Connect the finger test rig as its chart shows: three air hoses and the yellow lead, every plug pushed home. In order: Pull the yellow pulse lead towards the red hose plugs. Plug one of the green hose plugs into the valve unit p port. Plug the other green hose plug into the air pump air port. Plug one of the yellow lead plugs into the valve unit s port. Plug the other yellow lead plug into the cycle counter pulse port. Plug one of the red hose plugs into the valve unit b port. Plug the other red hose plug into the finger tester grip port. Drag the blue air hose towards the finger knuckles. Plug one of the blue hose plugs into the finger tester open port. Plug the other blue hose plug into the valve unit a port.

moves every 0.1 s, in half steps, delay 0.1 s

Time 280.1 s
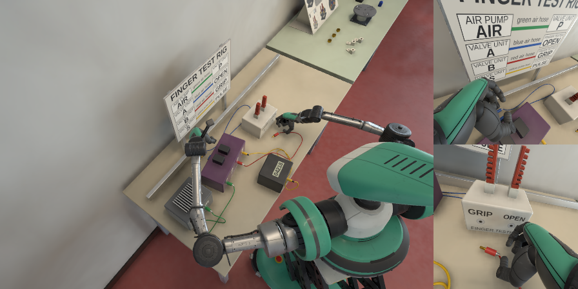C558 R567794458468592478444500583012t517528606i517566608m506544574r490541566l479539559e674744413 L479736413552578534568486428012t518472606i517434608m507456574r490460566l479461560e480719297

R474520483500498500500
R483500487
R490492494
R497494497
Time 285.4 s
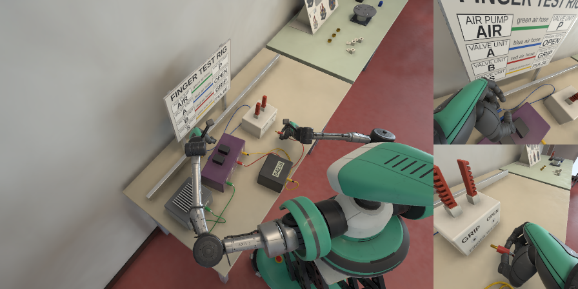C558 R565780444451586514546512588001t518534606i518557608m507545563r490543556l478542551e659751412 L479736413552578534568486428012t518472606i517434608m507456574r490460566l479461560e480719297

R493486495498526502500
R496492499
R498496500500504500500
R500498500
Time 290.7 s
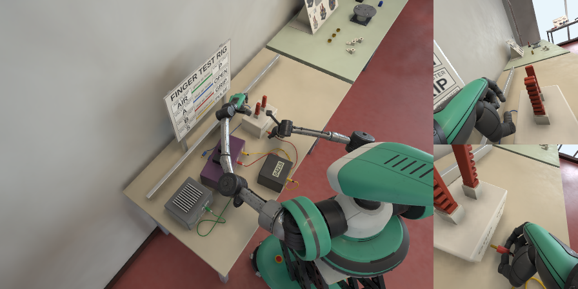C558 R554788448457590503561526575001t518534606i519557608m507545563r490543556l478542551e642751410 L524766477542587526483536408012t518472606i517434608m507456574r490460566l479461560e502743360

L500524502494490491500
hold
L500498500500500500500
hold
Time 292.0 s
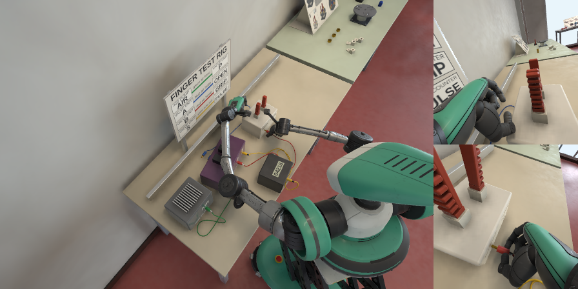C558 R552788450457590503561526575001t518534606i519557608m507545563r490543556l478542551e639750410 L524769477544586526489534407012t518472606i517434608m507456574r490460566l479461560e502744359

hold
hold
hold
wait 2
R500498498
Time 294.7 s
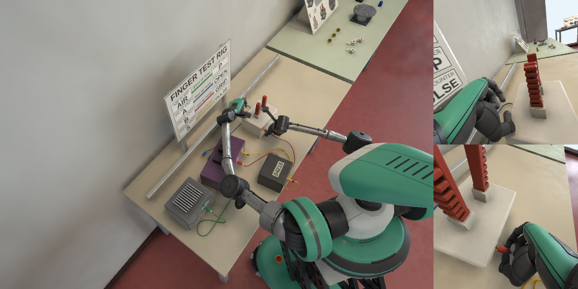C558 R549788452454589498560533573000t516536606i518558608m507545563r490543556l478542551e637749410 L524772477544586526489534407010t518470606i517434608m507456574r490460566l479461560e503745360

R478496511476498520500
R480496511478500519500
R483496508477498517500
R485496507478498519500 Lt498504502
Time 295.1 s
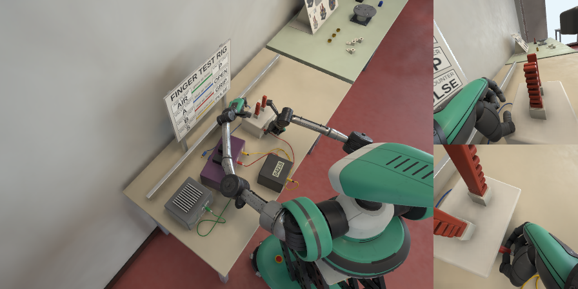C558 R548788452441579483554554564000t515536606i518558609m507545563r490543556l478542551e639750409 L524772477544586525488533406010t517471606i517434608m507456574r490460566l479461560e503745360

R485494507476498520500
R487494507478498519500
R487494507486498511500
R485494505495498505500 Lt498505502
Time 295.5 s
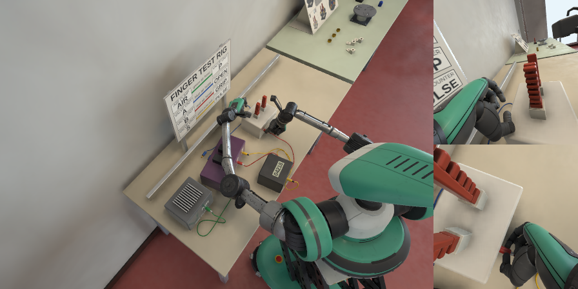C558 R547788452432568471546570555000t515536606i518558609m507545563r490543556l478542551e640752409 L524772477544586525489533406010t517471606i517434608m507456574r490460566l479461560e503745360

R485494505
hold
R487494505t504517489i504481487 Lt499506501
R496496499500500500500t501506497i501493497
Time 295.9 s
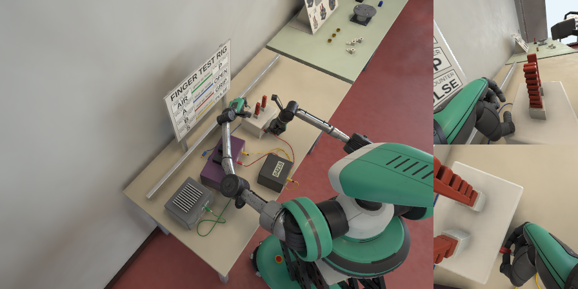C558 R547788452432567470546571554000t515536606i518558609m507545563r490543556l478542551e640752409 L524772477544586526489533406011t517471607i517434608m507456574r490460566l479461560e503745360

R505498495t500499500i500500501
R505500495t500498500i500501500
R503500495498498498500t500498500i500501499 L500518498
Rt500498500i500501499 L502510498
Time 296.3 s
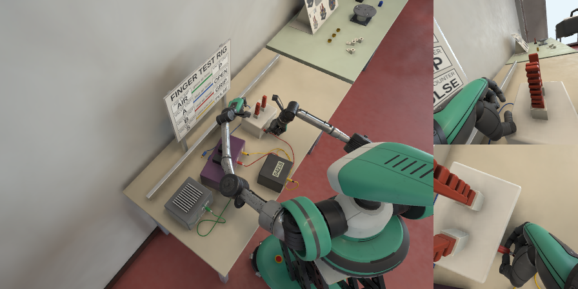C558 R548787451432567470546571554003t515534606i518561609m507545563r490543556l478542551e641753409 L524772477544586525489533406011t519471606i517434608m507456574r490460566l479461560e503745360

R500498500t500494500i499505499m500500502r500499501l500499501 L501498496t496506501
R500488500t501494501i499506498m500499506r500497503l500500503 L498482492
R503476497t502496500r500498506l501498505 L495462485502502500500t498505500
R507458494i500502499m500500506l500499503 L491436469502506500500t500499500
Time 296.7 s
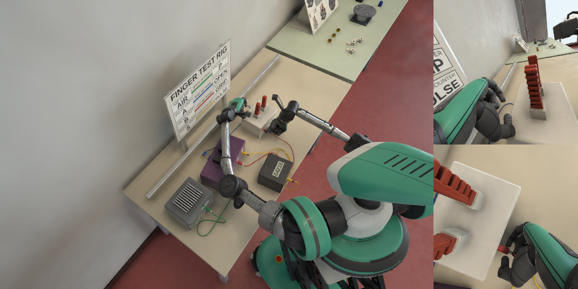C558 R548785451433567470546571554012t516528607i517566607m507544567r490540559l478541554e641752409 L524769476544586525488533406016t515476607i517434608m507456574r490460566l479461560e501744358

R511444495502498500500i500499500m500500506r500500503l501498504e511478512 L487422450500512500500t502496500
R526424498510490498500r500500502e529462522 L487428423500520500500
R545414500518478496500m500500503r500500502l501499503e549454528 L487444405500530500500t501497499
R567420506525462494500m500500502r500500502e567460524 L491460392500536500500
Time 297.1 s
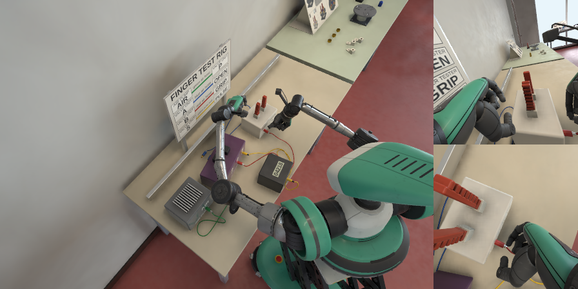C558 R554771451436570470543566562011t517528606i517566607m507544573r490540563l479539558e647746413 L521755462546586520476534409013t517473607i517434608m507456574r490460566l479461560e493741349

R582434509531450493500r500500502l500500502e578472518 L492464389500538500500
R589446513537446492500r500500502 L492468387500538500500
R587454514539446491500 L490470388498538500500
R583460513537446492500 L490468388498540500500
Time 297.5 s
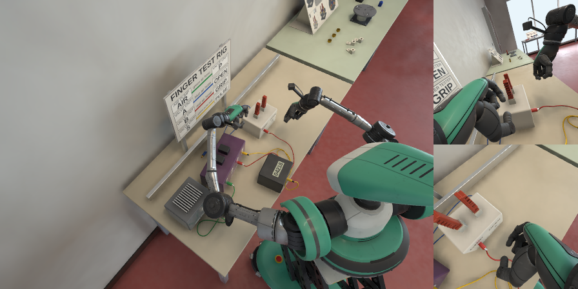C558 R572759453451581468518545587011t517528606i517566607m507544574r490540566l479539560e664741416 L519748438549587508454534418012t517472606i517434608m507456574r490460566l479461560e487740337

R578466512537446490500 L488470388498542498500
R572472513537446490500 L488472388498542498500
R569478514539446491500 L488474388498542500500
R567482514537446492500 L489476392498542500500
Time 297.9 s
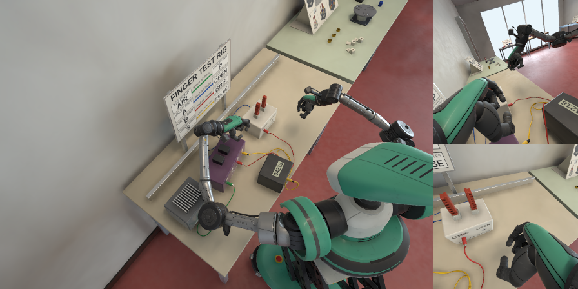C558 R586754456466591475489523597011t517528606i517566607m507544574r490540566l479539560e676739414 L517743418550587495435534432012t517472606i517434608m507456574r490460566l479461560e484738329

R567482514537446492500 L488476400500540500500
R562484513535450492500 L491482420500532498500
R556486510531456493500 L494488444498522498500
R541490507523466495500 L498494472498512498500
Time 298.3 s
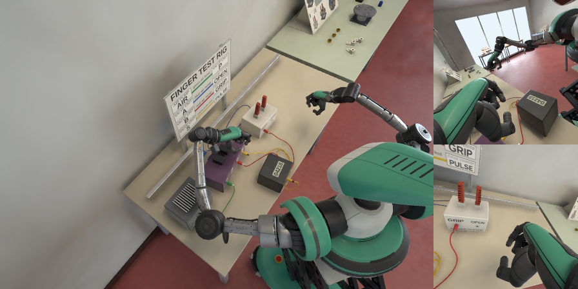C558 R599751459478597489454499589011t517528606i517566607m507544574r490540566l479539560e691738409 L515738399548586484421534449012t517472606i517434608m507456574r490460566l479461560e481735321

R528492506516476497500 L498496490
R515498503508488498500
R505498503504496499500
R500500500
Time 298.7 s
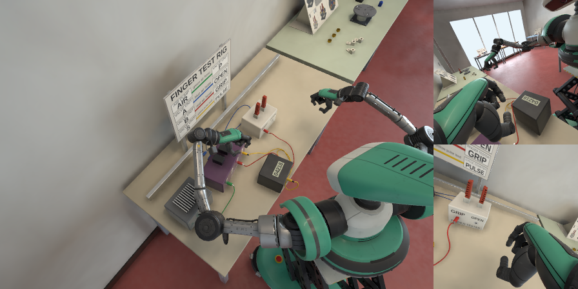C558 R605750461481598496442492581011t517528606i517566607m507544574r490540566l479539560e697737405 L514738397547586482419534452012t517472606i517434608m507456574r490460566l479461560e481735320

hold
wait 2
B501498502
B505491509
B511482520
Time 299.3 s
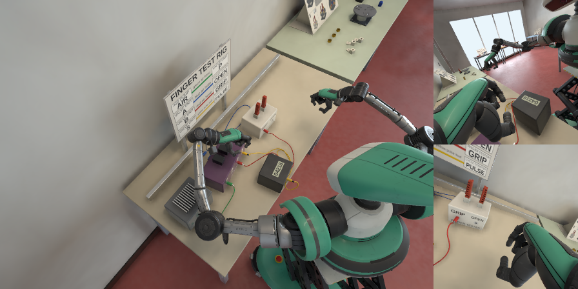C558 R604750461481598497441491580011t517528606i517566607m507544574r490540566l479539560e698737407 L514738396548586482420534451012t517472606i517434608m507456574r490460566l479461560e482735320

B518472531
B523464540
B528456548
B532451555
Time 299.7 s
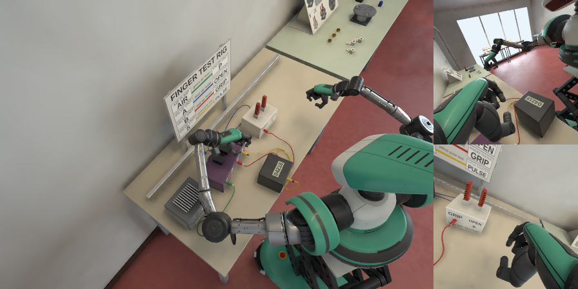C558 R600750471482598495434491575011t517528606i517566607m507544574r490540566l479539560e697737429 L516738398549586486425534444012t517472606i517434608m507456574r490460566l479461560e492735319

B536446561
B538444565
B539442566
B539443565
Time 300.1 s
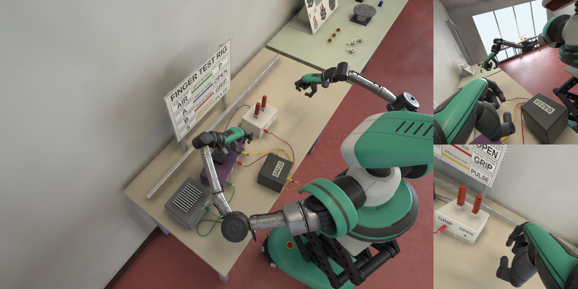C558 R588750489483598492422491562011t517528606i517566607m507544574r490540566l479539560e691737465 L519738402551586495436534431012t517472606i517434608m507456574r490460566l479461560e510735320

B537445562
B534449558
B530454551
B525460544
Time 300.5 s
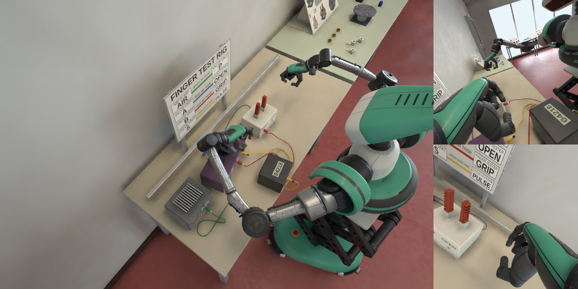C558 R574750504484598489412492547011t517528606i517566607m507544574r490540566l479539560e680737497 L520738407551586504449534421012t517472606i517434608m507456574r490460566l479461560e525735324

B519469535
B514478525
B508488513
hold
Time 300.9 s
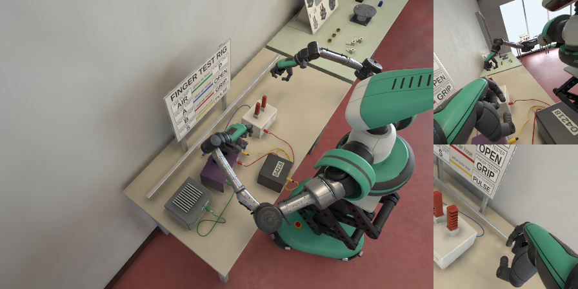C558 R565750511486598487408492539011t517528606i517566607m507544574r490540566l479539560e673737511 L521738409550586508456534417012t517472606i517434608m507456574r490460566l479461560e532735326

hold
hold
hold
hold
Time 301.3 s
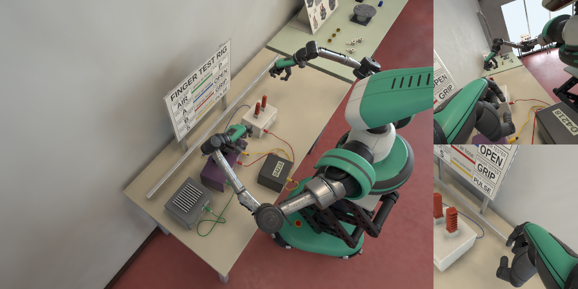C558 R565750510486598487408491539011t517528606i517566607m507544574r490540566l479539560e673737511 L521738409550586509456534417012t517472606i517434608m507456574r490460566l479461560e532735326

hold
hold
hold
R492512512501504504500
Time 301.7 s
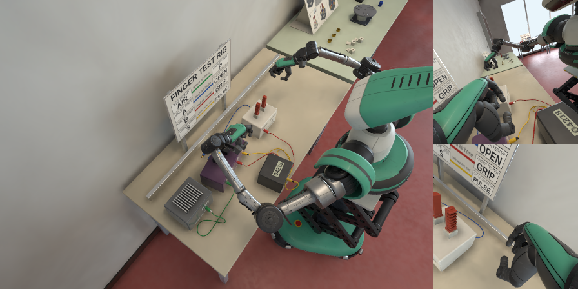C558 R565750511486598487408491539011t517528606i517566607m507544574r490540566l479539560e673737511 L521738409550586509456534417012t517472606i517434608m507456574r490460566l479461560e532735326

R484526528502510510500
R471546545504516520500
R461560556507522531500
R452574562512522545500
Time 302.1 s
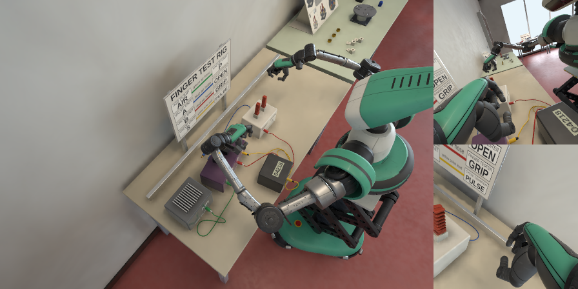C558 R560757517475597491413482546011t517528606i517566607m507544574r490540566l479539560e675742510 L521738409550586509456534417012t517472606i517434608m507456574r490460566l479461560e532735326

R447580559516518556500
R444580545521500559500
R447576530525484556500
R458558513521474540500
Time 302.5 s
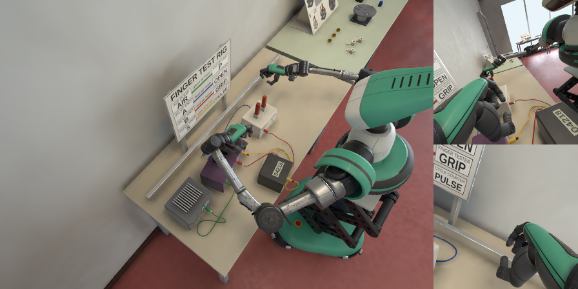C558 R548772529442581503429447547011t517528606i517566607m507544574r490540566l479539560e677755504 L521738409550586509456534417012t517472606i517434608m507456574r490460566l479461560e532735326

R469540501517470523500
R473522500516470515500
R476522501514470509500
R477518499513468501500e447414530
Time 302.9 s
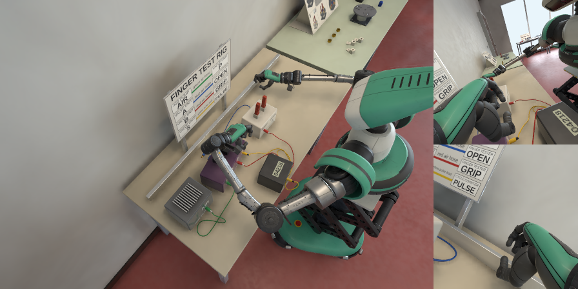C558 R540780529429570498432431525011t517528606i517566607m507544574r490540566l479539560e670744509 L521738409550586509456534417012t517472606i517434608m507456574r490460566l479461560e532735326

R478514493513466493500e441426519
R478514484513464487500e437440510
R473510471515460476500e423430503
R468510456519458463500
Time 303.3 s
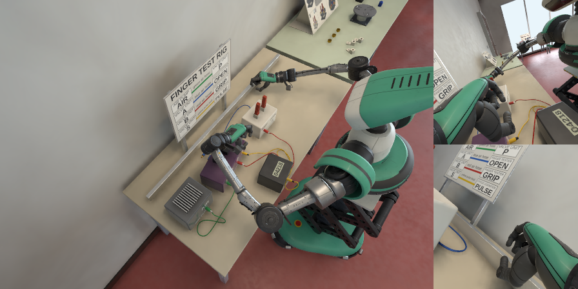C558 R536784526434575488425434500011t517528606i517566607m507544574r490540566l479539560e657731511 L521738409550586509456534417012t517472606i517434608m507456574r490460566l479461560e532735326

R468502446521464455500
R475498440520474451500
R480492437519484455500e429414466
R486490437516490462500e445428465
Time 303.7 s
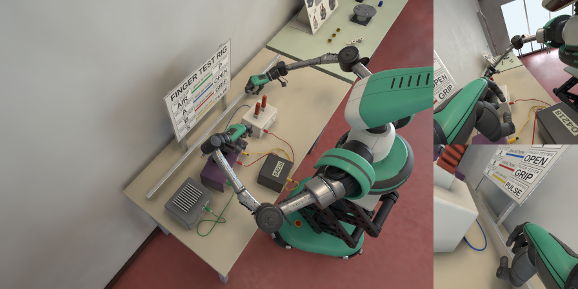C558 R531785515464592487411462473011t517528606i517566607m507544574r490540566l479539560e639712506 L521738409550586509456534417012t517472606i517434608m507456574r490460566l479461560e532735326

R490490443512494471500e459448470
R494492452510498479500e472458475
R496494470506500489500
hold
